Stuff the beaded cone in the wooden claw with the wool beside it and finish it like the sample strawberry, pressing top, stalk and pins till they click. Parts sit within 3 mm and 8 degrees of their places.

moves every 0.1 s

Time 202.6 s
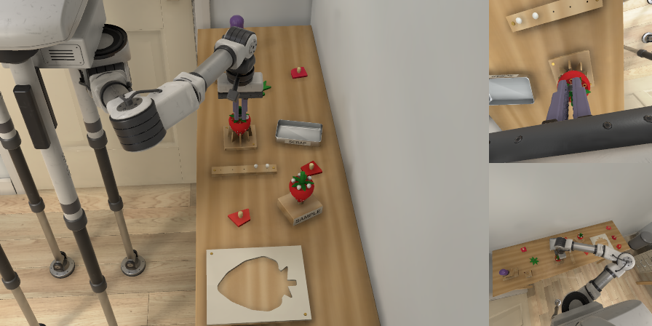C546 R494754542500600500400500495008e447690466

R500508500
R500507500
R500507500
R500507500
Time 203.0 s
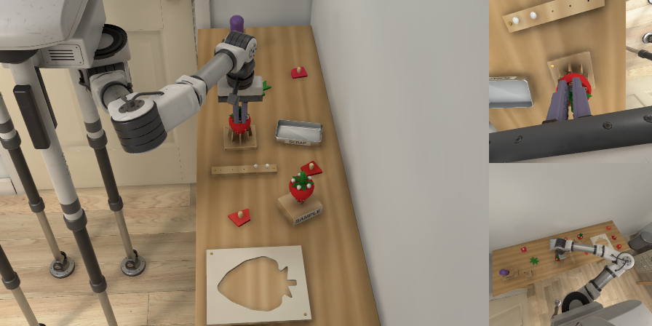C546 R494757542500600500400500495008e448691466

R500508500
R500508500
R500506500
hold
hold
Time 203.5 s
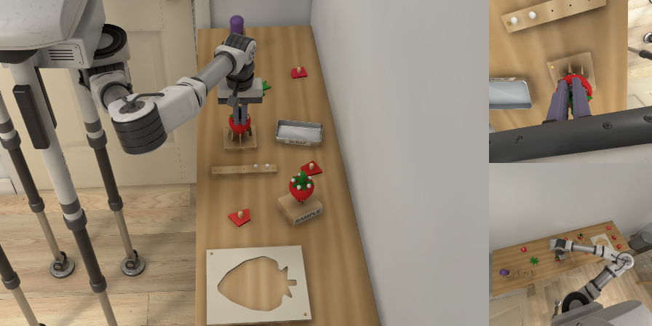C546 R494758542500600500400500495008e448691466

R500502500
R500500500500500500510
R500499500500500500508
hold
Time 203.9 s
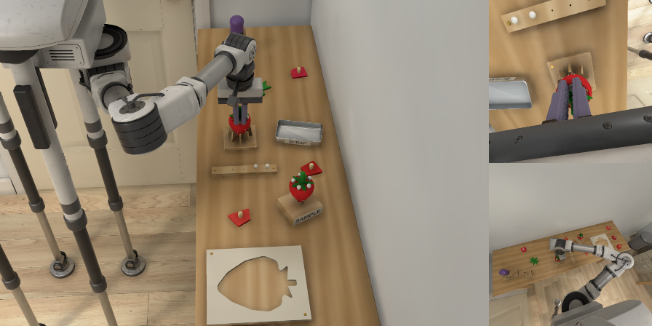C546 R494758543500600500400500495015e448691466

hold
R500499500
R500493500
R501487498500501500500
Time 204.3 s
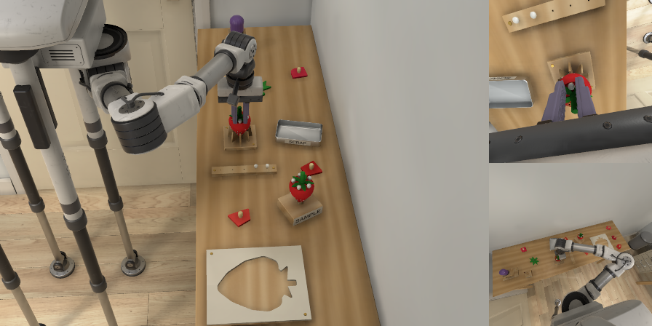C546 R494756542500600500400500495016e447691466

R505489489500507500500
R510497479500514500500
R514508470499518500500
R516516466499518500500
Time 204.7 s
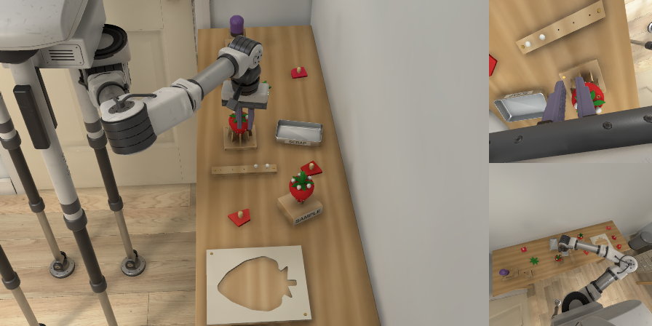C546 R499756534500600500401500514016e443690464

R516521465500517500500
R515524466500517500500
R512524472500518500500
R510523479499518500500
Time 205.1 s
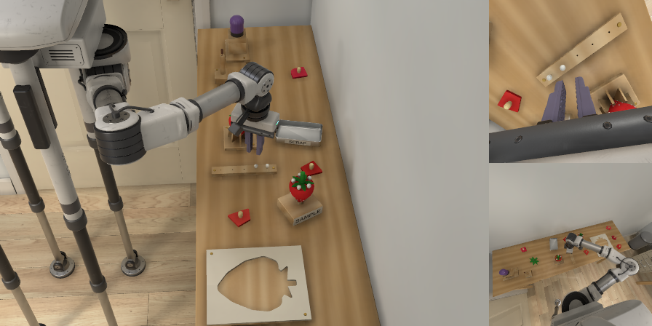C546 R504765522499600501407499537016e439694461

R506520487499518500500
R503515493499517500500
R501508498500511499500
hold
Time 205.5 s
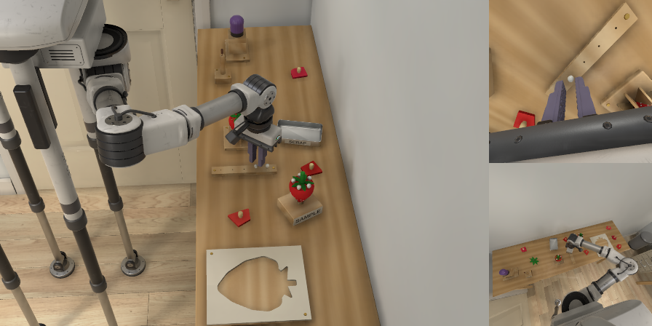C546 R506770519500600500416500554016e439695461

hold
R500500500
hold
R500502500
R500504501
R499506501
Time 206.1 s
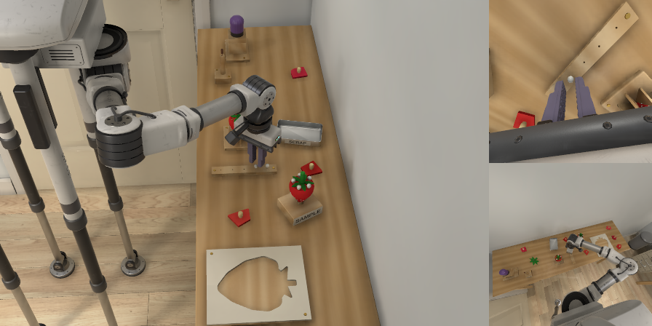C546 R505771519500600500416500554016e438696461

R499508501
R500507500
R500505500
hold
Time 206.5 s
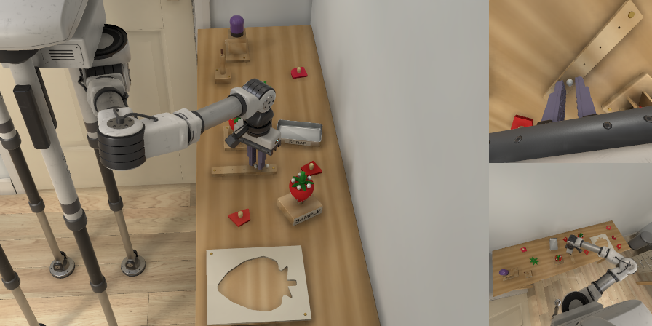C546 R505774519500600500416500554016e439697460

hold
hold
R500500500500500500484
hold
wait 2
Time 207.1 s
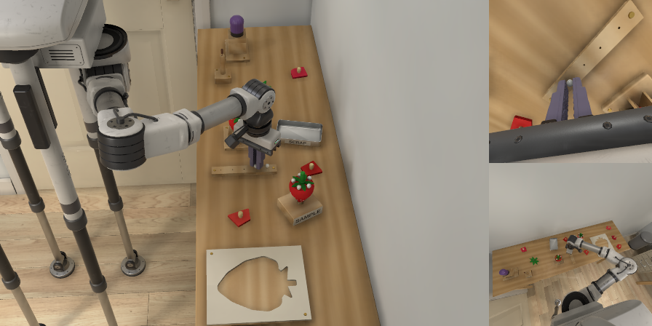C546 R505774519500600500416500554008e439697460

hold
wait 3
R500493500
R500484501
R498473510
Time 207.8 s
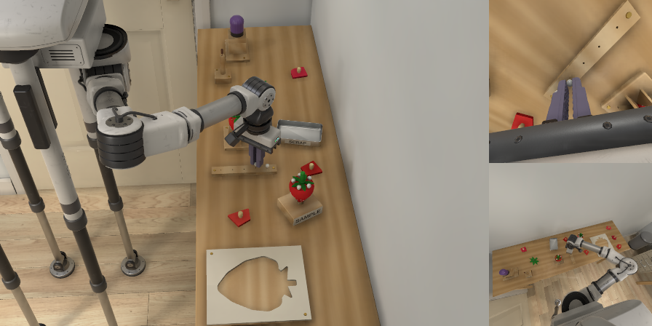C546 R505771519500600500416500554008e438696461

R496466520
R494459530e511487508
R493455534e515495507
R492455537e519494509
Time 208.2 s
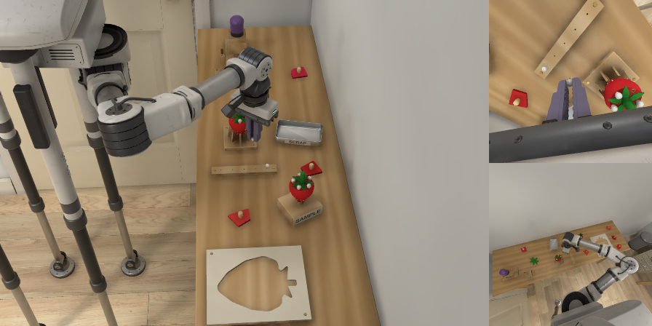C546 R503755529501600500416501554008e442691463

R491457539e525497511
R490463544500500501500e529493515
R490474546
R491500539e531502516
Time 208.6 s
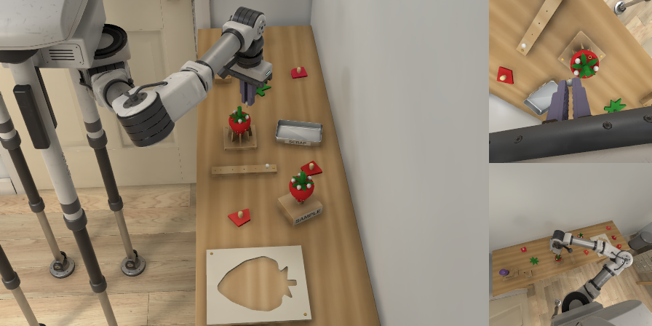C546 R499741546500600499416500554008e452687469

R493524529e529521508
R496534515e520525502
R499527506e509516499
R500514501
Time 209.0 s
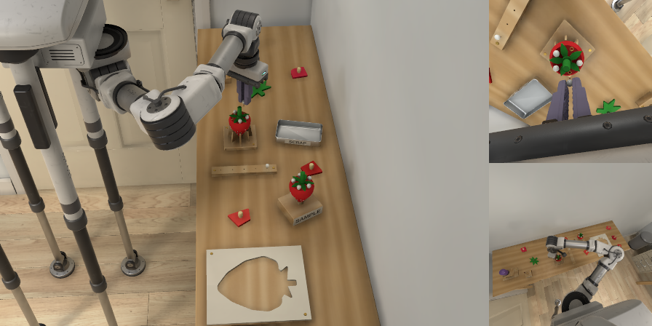C546 R497751554500600500416500554008e461694471

hold
hold
hold
R500504499
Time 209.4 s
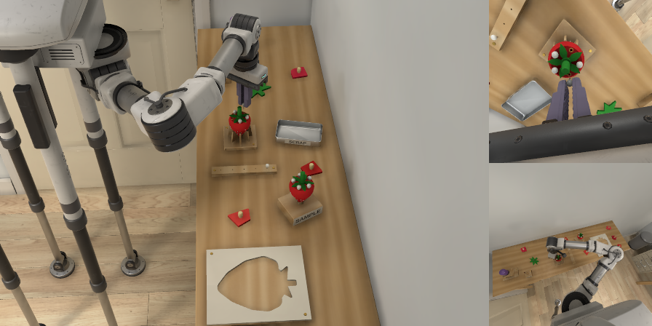C546 R497752554500600500416500554008e461695471

R501508499
R501510500
R501508500
R500507500
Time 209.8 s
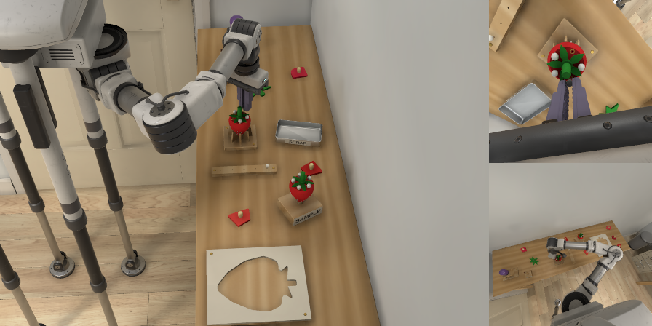C546 R498755554500600500416500554008e461696471

R500507500
R500508500
R500508500
R500508500
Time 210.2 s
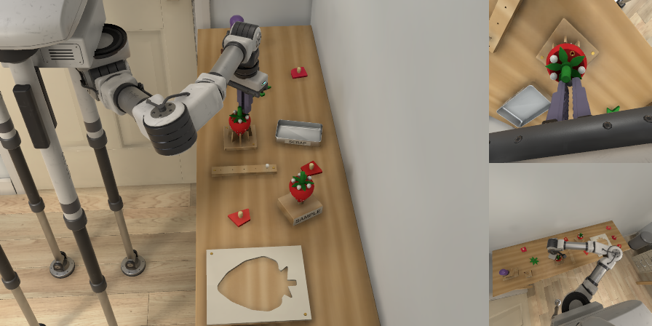C546 R498758554500600500416500554008e462697471

R500508500
R500506500
hold
hold
R500502500
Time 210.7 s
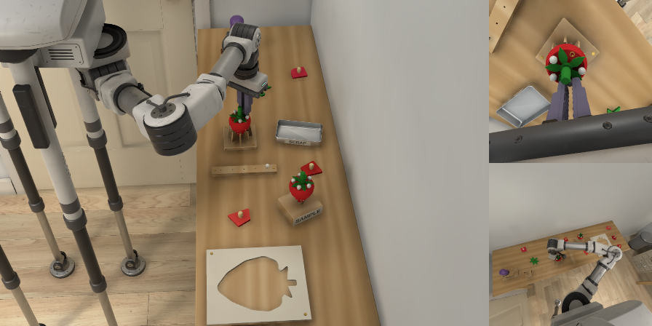C546 R498758554500600500416500554008e462697471

R500500500500500501510
R500499500500500500508
hold
hold
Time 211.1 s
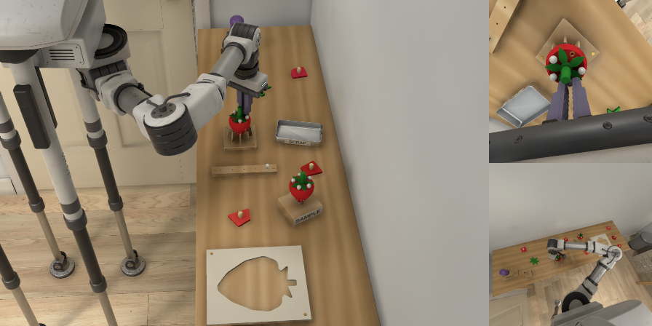C546 R498758554500600500416500554012e462697471

hold
hold
R500499500
R500492500
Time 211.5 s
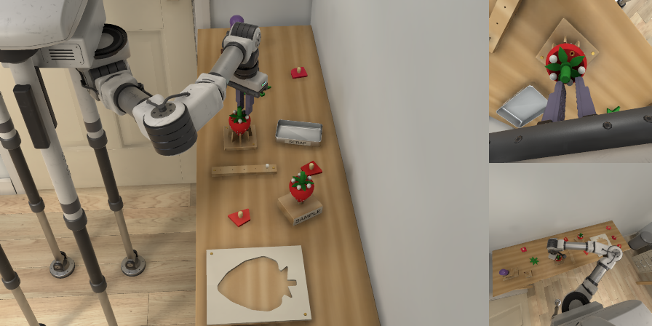C546 R497757554500600500416500554016e462697471

R501484499
R501473498500505500500
R502467495500510501500
R506465485500513501500
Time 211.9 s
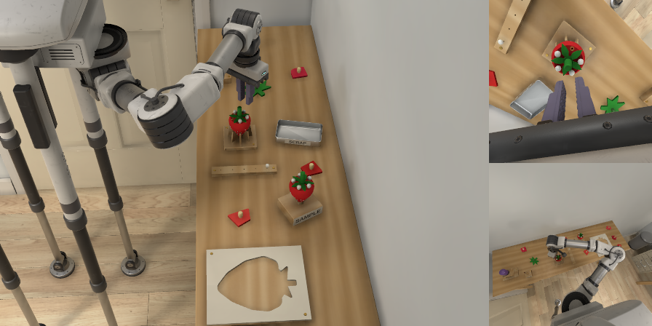C546 R498746552500600500421500561016e460692471

R511471473500513500500
R514491463500513500500
R515512459500513500500
R516528459500513500500
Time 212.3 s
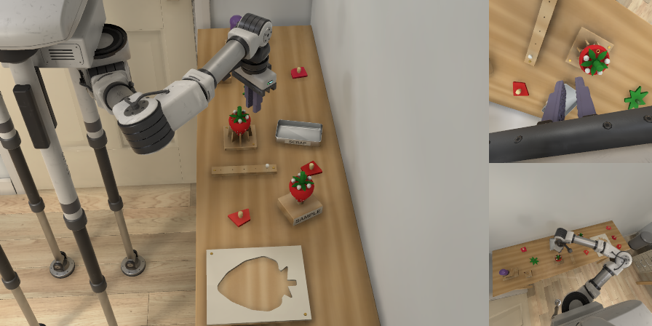C546 R504745538500600500434500575016e451692467

R515534462499513500500
R513538465499513500500
R512540468499513500500
R510539471500512500500
